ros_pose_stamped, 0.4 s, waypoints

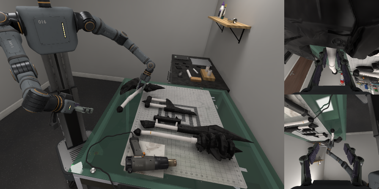R 556 -3 289, -34 69 -64, -88 -47 -4, 76. L 277 521 81, 2 -50 -87, 89 40 -20, 25. Camera 1173 -128 745, -67 51 -54, 58 81 5
right_pose: {position: {x: 0.5559, y: -0.0035, z: 0.2890}, orientation: {x: -0.780, y: 0.459, z: 0.356, w: 0.233}}
right_gripper: {position: 0.0764}
left_pose: {position: {x: 0.2768, y: 0.5206, z: 0.0813}, orientation: {x: 0.506, y: 0.824, z: -0.212, w: 0.145}}
left_gripper: {position: 0.0250}

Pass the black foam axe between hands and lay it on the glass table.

right_pose: {position: {x: 0.5561, y: -0.0041, z: 0.2891}, orientation: {x: -0.780, y: 0.459, z: 0.356, w: 0.233}}
left_pose: {position: {x: 0.2652, y: 0.5182, z: 0.0367}, orientation: {x: 0.504, y: 0.825, z: -0.212, w: 0.142}}
left_gripper: {position: 0.0000}
